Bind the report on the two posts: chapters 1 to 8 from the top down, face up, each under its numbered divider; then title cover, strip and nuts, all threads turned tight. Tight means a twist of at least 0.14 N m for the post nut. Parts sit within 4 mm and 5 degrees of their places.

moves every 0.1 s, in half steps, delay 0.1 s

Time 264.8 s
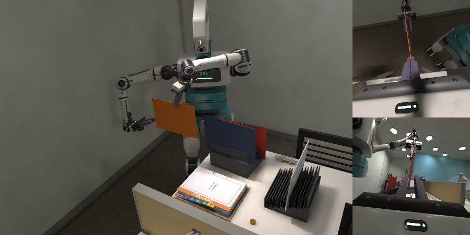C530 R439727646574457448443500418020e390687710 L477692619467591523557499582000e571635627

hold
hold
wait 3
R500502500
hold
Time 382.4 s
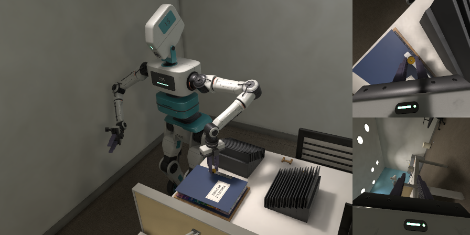C530 R367760625489500401494600501040e369714751 L522770564500600500592500539026e580668598

L500500500500518500500
L500500500500516500500
L500500500500510500500
hold
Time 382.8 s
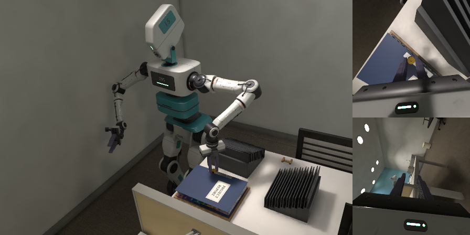C530 R367760625489500401494600501040e369714751 L522770564500600500596500526025e580668598

hold
L500498500500500500517
hold
hold
hold
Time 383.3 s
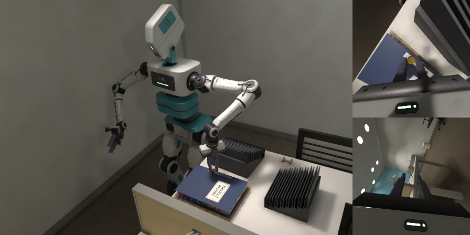C530 R367760625489500401494600501040e369714751 L522770564500600500597500525035e580668598

hold
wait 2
L500492498
L495452491500494502500
L487414478499486504500
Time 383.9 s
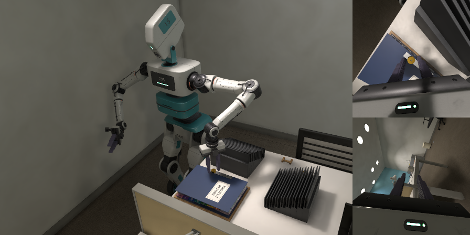C530 R367760625489500401494600501040e369714751 L522769564500600500597500526042e580668598

L470418446496470510500
L454442413495454515500
L446458398497446518500
L448462400497442518500
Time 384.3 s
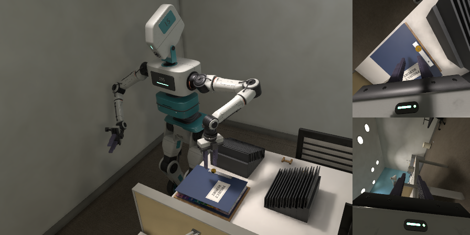C530 R367760625489500401494600501040e369714751 L515753553493600497588508546042e580668598

L466464413499442516500
L485466429504442515500
L507470448510442512500
L524472465515444509500
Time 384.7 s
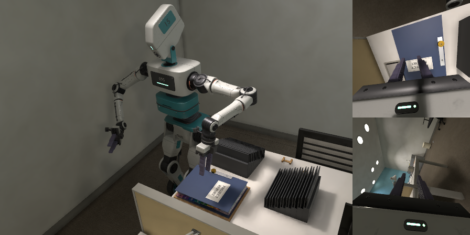C530 R367760625489500401494600501040e369714751 L508745534483598493558516580042e573674590

L538472480521446508500
L548472490523448506500
L557474499528448505500
L564474507530448505500
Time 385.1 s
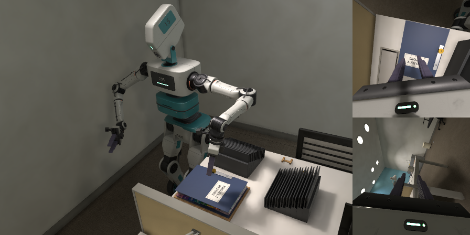C530 R367760625489500401494600501040e369714751 L515739528479598500520504598042e573674590

L571476514532450505500
L574476518534452506500
L577476523536454504500
L581478526536454504500
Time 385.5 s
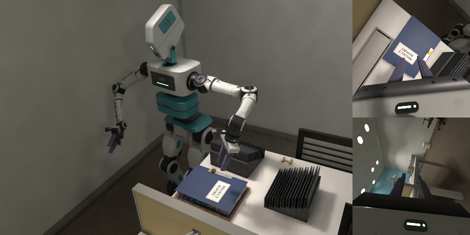C530 R367760625489500401494600501040e369714751 L530733531472595515481480596042e575672592

L583482526534452504500
L587486527530450503500
L589492527526448500500e521490522
L593498526523446496500e521488530
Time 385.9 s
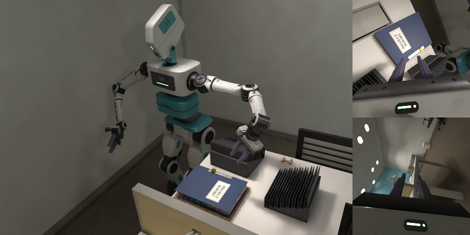C530 R367760625489500401494600501040e369714751 L549729537461588526450456575042e577670594

L593506526517444493500e528480539
L595512524512442490500
L595518524504442487500
L596526522501444484500
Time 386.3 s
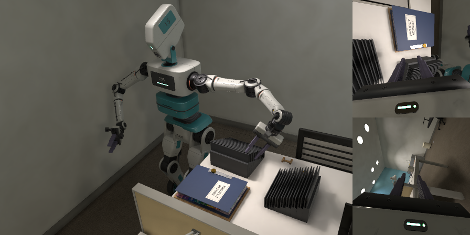C530 R367760625489500401494600501040e369714751 L569729542454587519423450540042e583666602

L591532523497446481500
L590538521494446477500
L586542520492446474500
L584544520490448474500e519478570
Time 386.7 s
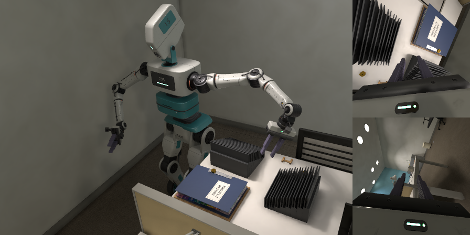C530 R367760625489500401494600501040e369714751 L590737547463593500407463503042e590659617

L584546522488448472500
L582546522489448470500
L580546521489450470500
L578548519488450472500
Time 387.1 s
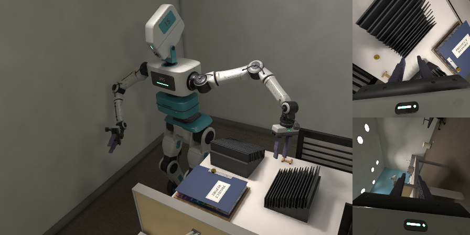C530 R367760625489500401494600501040e369714751 L608747552487597482407482467042e593653630

L580550521490448474500
L581548524490446474500
L579548523492446476500
L576552521491448478500
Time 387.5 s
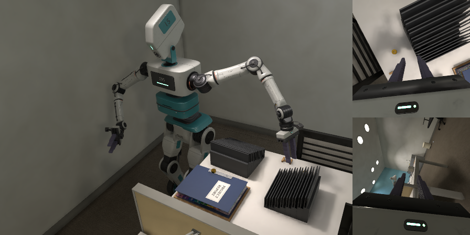C530 R367760625489500401494600501040e369714751 L626758557516596475425495434042e590647628

L576560519493452481500
L570562516494458485500
L545542508495474491500
L518520501
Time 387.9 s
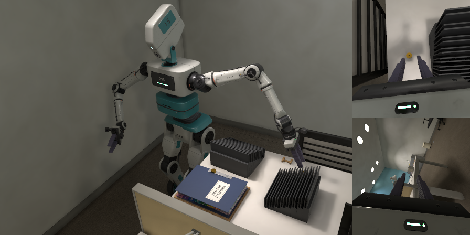C530 R367760625489500401494600501040e369714751 L642770562537591480453500412042e585651611

hold
L500502498
hold
hold
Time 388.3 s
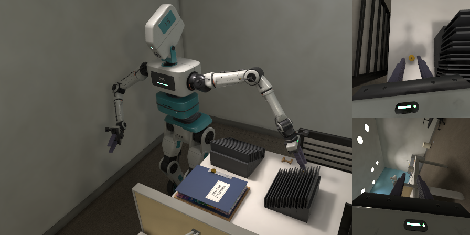C530 R367760625489500401494600501040e369714751 L644773562539590481456500410042e585654609

L505520497
L511538494
L514542490
L513534492
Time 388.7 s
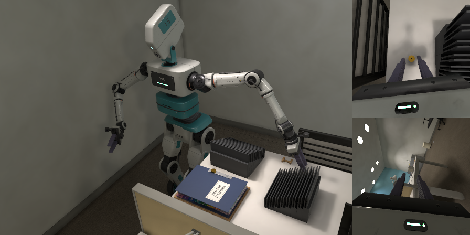C530 R367760625489500401494600501040e369714751 L646777561539590481456500410042e585659608

L509522495
L505512497500500498460
L504506499500500498460
L502504498500498500460
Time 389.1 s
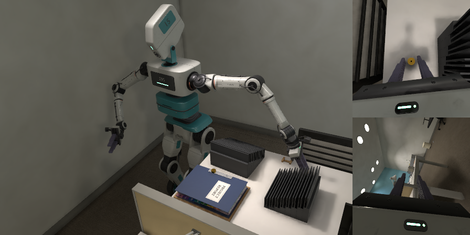C530 R367760625489500401494600501040e369714751 L648783560539590481456500410042e586665606

L502502500500498500460
hold
hold
hold
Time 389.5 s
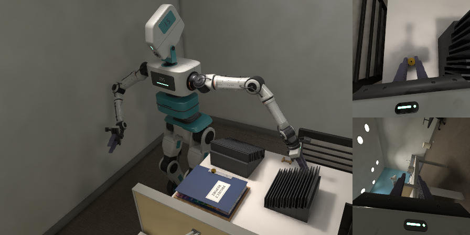C530 R367760625489500401494600501040e369714751 L648783560540590481457500410024e585665606

hold
L500500500
L500494500
L500484500
L500464500
L500448500e508460526
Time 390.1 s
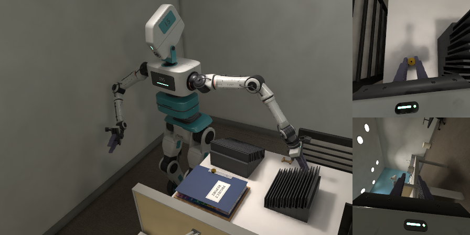C530 R367760625489500401494600501040e369714751 L648781560540590481457500410024e585664606

L500462500e507472521
L500486500
hold
hold
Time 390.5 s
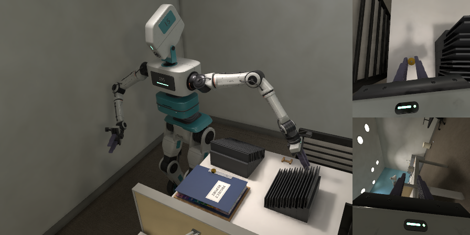C530 R367760625489500401494600501040e369714751 L648774560540590481457500410024e586658610

L481480503513502506500
L465460504526504512500
L459456505532504513500
L456466507532502515500
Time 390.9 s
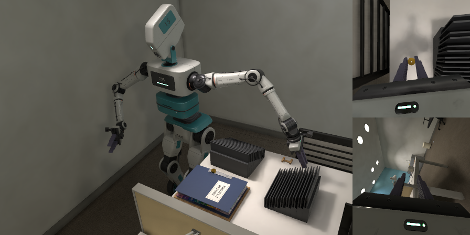C530 R367760625489500401494600501040e369714751 L643769560534594492455509411024e586656611

L454472507532502515500
L454470507532502515500
L454470507534502516500
L450472506534502516500
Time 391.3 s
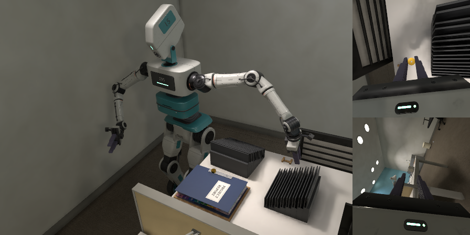C530 R367760625489500401494600501040e369714751 L633762562523596515451525416024e585657607

L439474500534504516500
L428474492532504513500
L416482480527504510500
L408490469519506507500
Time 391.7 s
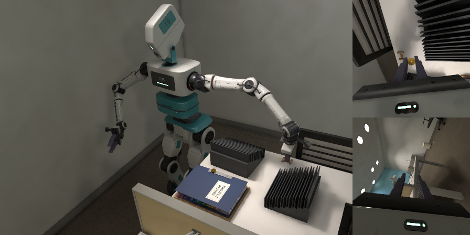C530 R367760625489500401494600501040e369714751 L619756560514592537446539425024e580664599

L406500458508506501500
L409508450498506498500
L412516445491506494500
L414522441485506493500
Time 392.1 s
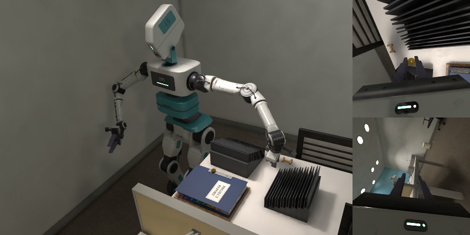C530 R367760625489500401494600501040e369714751 L599756551516590541442542430024e577671594

L417526438481506491500
L417528438479506490500
L414526441475506490500
L412522447473506490500
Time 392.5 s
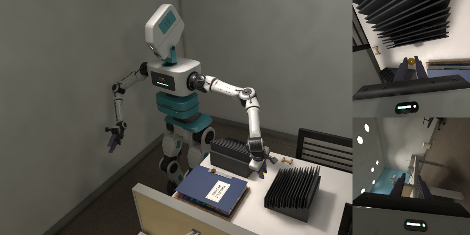C530 R367760625489500401494600501040e369714751 L580762537524593527442536427024e574675591

L408516458469506489500
L409512475467504489500
L416500502467502492500
L428488531468500495500
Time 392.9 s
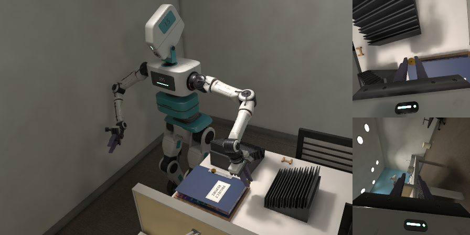C530 R367760625489500401494600501040e369714751 L560765530533594503441523422024e572677590

L442480555470500497500
L452480571474498500500e527460531
L458498572478496500500
L463516565480496501500
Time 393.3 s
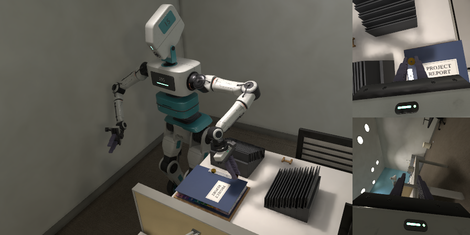C530 R367760625489500401494600501040e369714751 L548761542535592481442506419024e578668595

L479520539
L494514513498500500500
hold
L500504500
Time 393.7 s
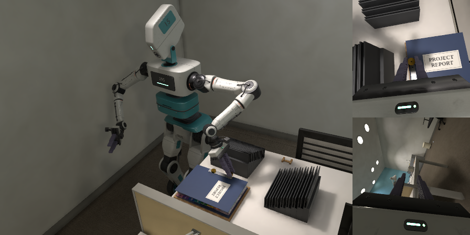C530 R367760625489500401494600501040e369714751 L544765549536590475443500418024e578668596

L500502500
hold
hold
hold
L489500506
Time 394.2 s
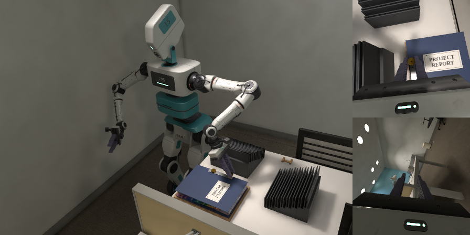C530 R367760625489500401494600501040e369714751 L544765549536590475443500418024e578668596

L480500513
L480502513
L484504510
L491504507
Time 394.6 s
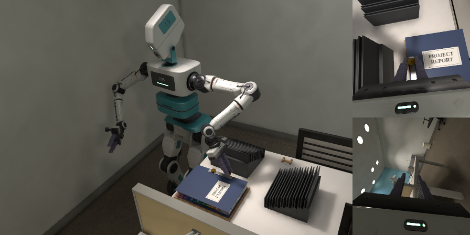C530 R367760625489500401494600501040e369714751 L541765551536590475443500418024e577670595

L495502503
L498502502
L498504502
L500504500
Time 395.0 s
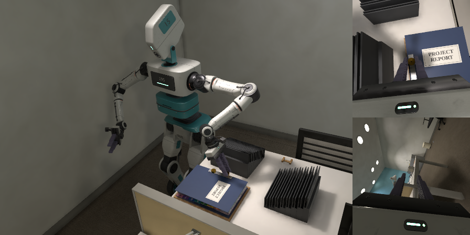C530 R367760625489500401494600501040e369714751 L539766552536590475443500418024e577670594

L500504500
L500504500
L500506500
hold
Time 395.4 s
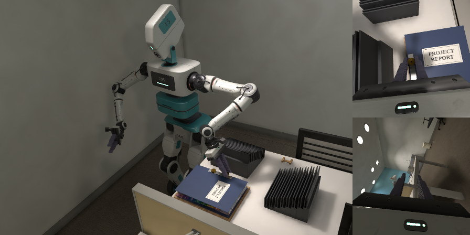C530 R367760625489500401494600501040e369714751 L539767552536590475443500418024e577671594

L500504500
L500504500
L500504500
hold
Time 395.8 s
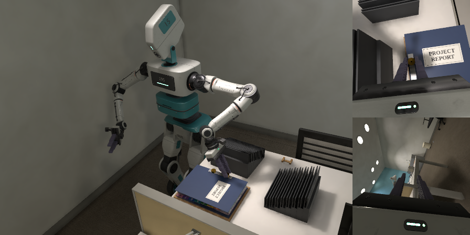C530 R367760625489500401494600501040e369714751 L539768552536590475443500418024e576671594

hold
L500500500500500500514
L500498500
hold
hold
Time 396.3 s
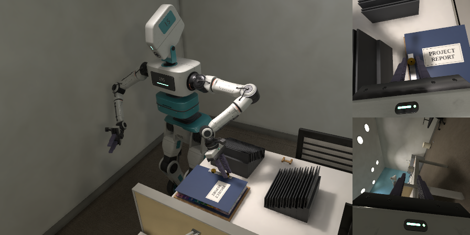C530 R367760625489500401494600501040e369714751 L539768552536590475443500418038e576671594

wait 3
L500500500500500502500
L500502500506500511500
L499506504515500519500
L497506504516500523500
